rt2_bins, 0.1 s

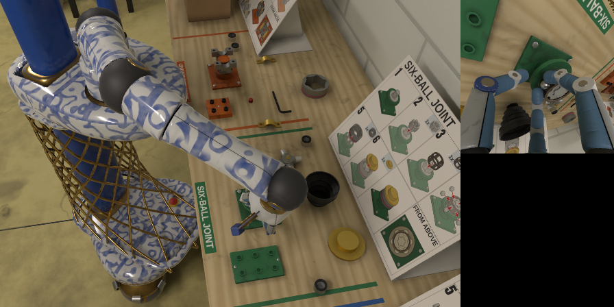R 565 -115 63, -27 33 -91, -58 70 43, 24, tips 0 -23 147, 16 9 146, -16 9 146. Base. Camera 751 -594 867, -32 56 -77, 87 49 0

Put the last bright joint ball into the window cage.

0 129 127 129 128 128 128 207 128 128 128 127 127 129 128 128 128 128 128 128
